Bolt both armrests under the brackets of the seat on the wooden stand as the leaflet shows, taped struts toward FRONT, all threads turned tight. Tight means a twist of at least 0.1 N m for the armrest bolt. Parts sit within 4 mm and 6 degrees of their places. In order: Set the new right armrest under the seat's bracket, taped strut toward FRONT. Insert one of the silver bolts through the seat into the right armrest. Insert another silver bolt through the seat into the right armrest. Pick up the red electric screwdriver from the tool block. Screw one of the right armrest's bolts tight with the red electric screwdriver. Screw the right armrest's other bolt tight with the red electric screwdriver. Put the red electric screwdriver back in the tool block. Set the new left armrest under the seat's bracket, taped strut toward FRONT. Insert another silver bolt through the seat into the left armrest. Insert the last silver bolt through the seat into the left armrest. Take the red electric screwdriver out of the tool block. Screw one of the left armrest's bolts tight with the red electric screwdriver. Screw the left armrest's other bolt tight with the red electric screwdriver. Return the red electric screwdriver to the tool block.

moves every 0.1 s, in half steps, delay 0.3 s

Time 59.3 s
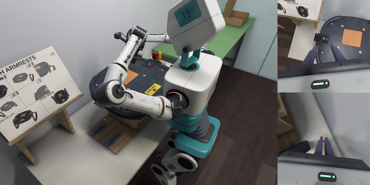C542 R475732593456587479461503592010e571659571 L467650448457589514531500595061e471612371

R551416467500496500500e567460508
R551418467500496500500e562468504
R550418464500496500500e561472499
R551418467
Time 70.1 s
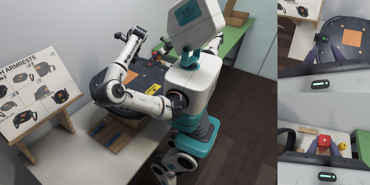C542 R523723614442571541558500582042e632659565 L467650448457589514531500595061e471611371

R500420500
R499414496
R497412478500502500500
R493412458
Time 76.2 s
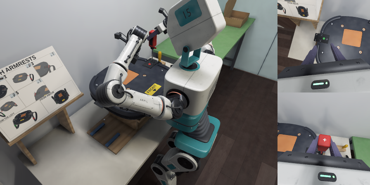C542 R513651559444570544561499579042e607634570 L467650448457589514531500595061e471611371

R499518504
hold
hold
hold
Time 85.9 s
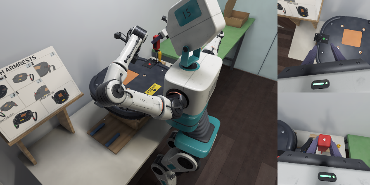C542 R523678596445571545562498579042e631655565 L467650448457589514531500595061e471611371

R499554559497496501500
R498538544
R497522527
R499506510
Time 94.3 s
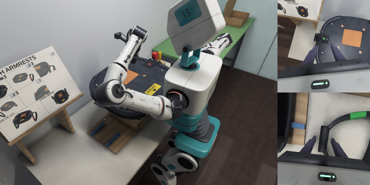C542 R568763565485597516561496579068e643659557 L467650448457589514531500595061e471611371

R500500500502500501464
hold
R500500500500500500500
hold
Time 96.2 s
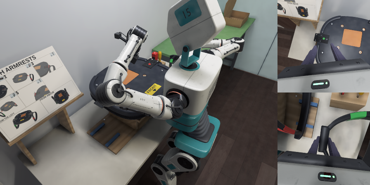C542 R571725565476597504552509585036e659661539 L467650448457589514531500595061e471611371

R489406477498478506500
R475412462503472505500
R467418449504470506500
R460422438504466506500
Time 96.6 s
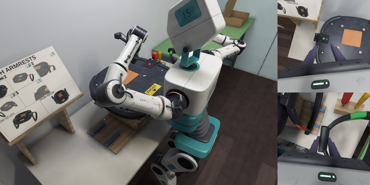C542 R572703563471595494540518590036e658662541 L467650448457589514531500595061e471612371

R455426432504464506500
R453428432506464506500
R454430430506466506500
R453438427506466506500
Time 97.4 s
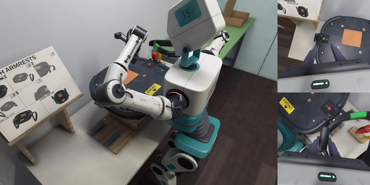C542 R554672536469593482490515598036e631653565 L467650448457589514531500595061e471611371

R441502411510468501500
R443504411510468501500e375452507
R443504411510468501500e374448492
R441504411510470501500e372452480
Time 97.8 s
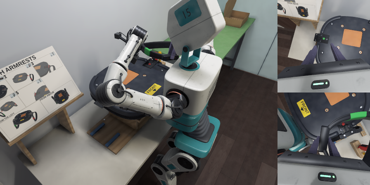C542 R542669517474594480465510593036e606643572 L467650448457589514531500595061e471611371

R441504411509470503500e374456466
R441504411509468503500e378460455
R441504411509470503500e384464444
R443504413509472503500e395468435
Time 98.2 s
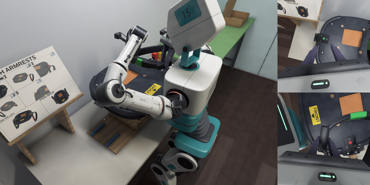C542 R530671498481596480444506582036e578633568 L467650448457589514531500595061e471611371

R448502423508474503500e412474435
R461500445505480504500
R473500466504488506500
R485498487
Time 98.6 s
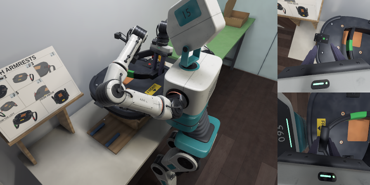C542 R518672479487597482426503567036e554627555 L467650448457589514531500595061e471611371

hold
R497496501
hold
R500498500504500506500
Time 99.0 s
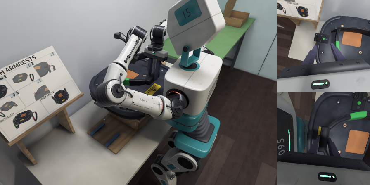C542 R513673472488598482420501561036e549626551 L467650448457589514531500595061e471611371

hold
hold
L506508515
L515518532
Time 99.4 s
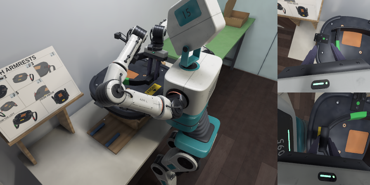C542 R513673472486598483421500561036e549625551 L467650448457589514531500595061e471611371

L526530555
L532540570502500501497
L529546565
L522548547
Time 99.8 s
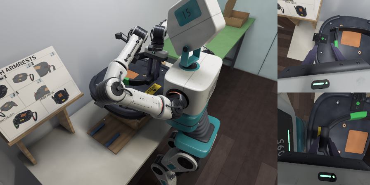C542 R513673472487598483421500561036e549625551 L469653453457589514531500595061e471609378

L513548525e496502526
L505550510501502498493e493508508
L501548503
L500544500
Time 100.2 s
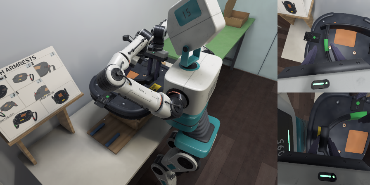C542 R513673472487598483421500561036e549625551 L475663465457589514531500595058e470607390

L501530498
L503518499
L500508500
L500502500
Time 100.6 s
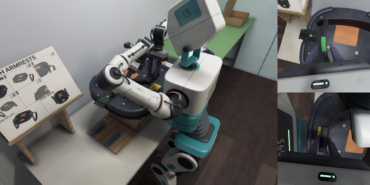C542 R513673472487598483421500561036e549625551 L475673466457589514531500595051e468610391

L500500500
L500500500500500500460
L500500500500500500460
L500500500500500500460
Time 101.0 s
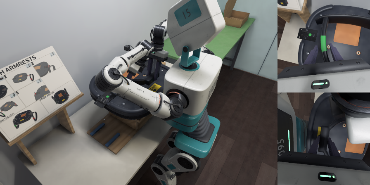C542 R513673472487598483421500561036e549625551 L475675466458589514531500595051e467610391

L500498500500500500461
L499500496499500502500
hold
hold
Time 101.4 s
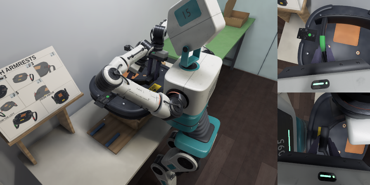C542 R513673472486597482420500560036e549626551 L475675466458589514531500595017e467610391

L499500497
hold
hold
R500498500503500503500
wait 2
R501496503
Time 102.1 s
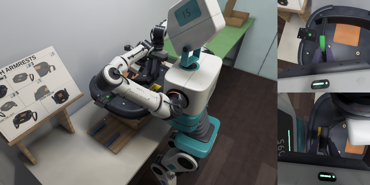C542 R513673472486597482420500561036e549626551 L475675466457589514531499595016e468610391

R500498500
hold
hold
hold
hold
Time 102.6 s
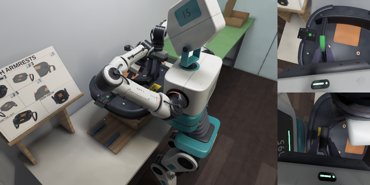C542 R513673471486597482421500561036e549625551 L475675466457589514531500595016e468610391

R501500503500500500528
hold
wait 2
R500498500
hold
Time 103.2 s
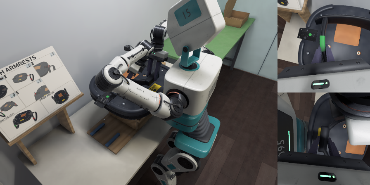C542 R513673471486597481421501561036e549626551 L475675466457589514531500595016e468610391

hold
hold
R503490503
R507470511503500499500
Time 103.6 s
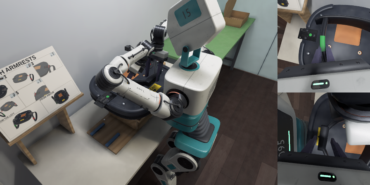C542 R513673471486597482421500561064e549625551 L475675466456589513532502595016e468610392

R511448518
R517430525500500500500
R526426536
R536434550
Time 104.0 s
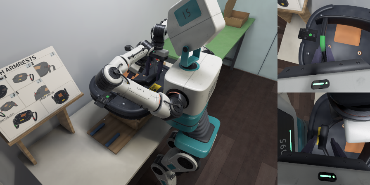C542 R514668473486598483421499561064e551623551 L475675466456589513532502595016e468610392

R541444554
R542452552e549490523
R532462542
R522474528
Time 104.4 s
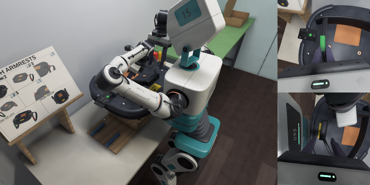C542 R520653482486597483421499561064e560620555 L475675466456589513532501595016e468610391

R510486514
R504496506
hold
hold
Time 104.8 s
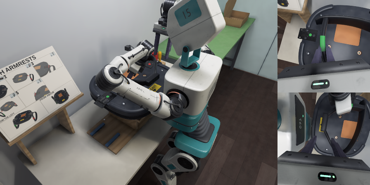C542 R526646490486597483421499561064e566619558 L475675466457589513532501595016e468610392

hold
B499500505
B495500518
B489500536
R501498496 B484499551
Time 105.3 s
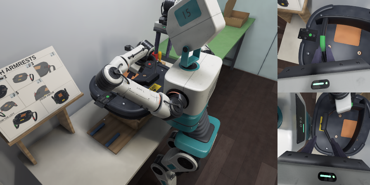C542 R527646490486598483421500561064e566619558 L475675466456589513531501595016e468610391

L503496497 B482499558
R501500498 L503496499 B482499558
B485499551
B489500537
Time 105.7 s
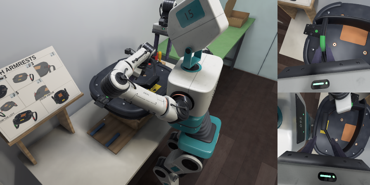C542 R525646482489598481414500551064e555619553 L477675451455589508520501598016e481610374

B494500518
L501498504
L500498506
R501500503
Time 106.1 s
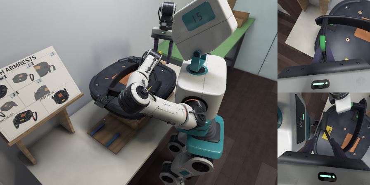C542 R525646472491598480408499540064e546619548 L481675436454589502507501600016e493610362

hold
hold
R500500500
hold
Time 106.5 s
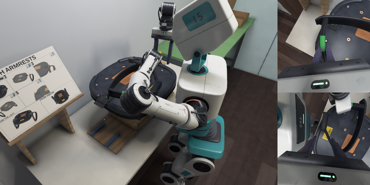C542 R525646472491598480408500539064e546619548 L482675436455589501506502600016e493610362

hold
R494504517500506500497 L499498496501496496500
R487508540498514499492 L497496489503490491500
R477512568496524499500e551518549 L495492484509482486500
R470514589494530500485e567524558 L494488479511474480500
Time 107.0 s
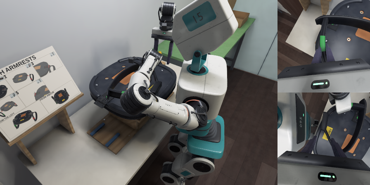C542 R525646473491598480409499540064e547620549 L481675435455590500505502600016e493610362

R470516597494534500500e561538556 L493486477511472479500
R466518601494534500494e552542545 L493486477511472479500
R466518602496534499500e551540538 L494484475511472479500
R466516601496536499494 L493484477511472479500
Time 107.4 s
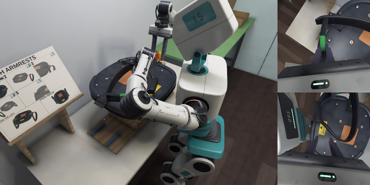C542 R519649491487597478419502559049e559626560 L480673430469595498488498599016e493613357

R466518601496536499500 L493484477513472481500
R466518602496534501494 L491486476511472480500
R466518601496534501500 L491486478511472479500
R466520601496534501497 L492484478511472479500
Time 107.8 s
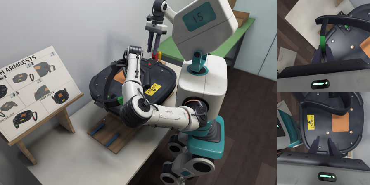C542 R512653514482596478438506578037e569635567 L478671425485599499466496594016e493616351

R463526597498528499500 L492484478513472481500
R463532593498522499500e516516508 L492484478510472482500
R460540588499516502500e513516506 L491484478511472480500
R457548585501512503500e507518504 L491484478511472480500
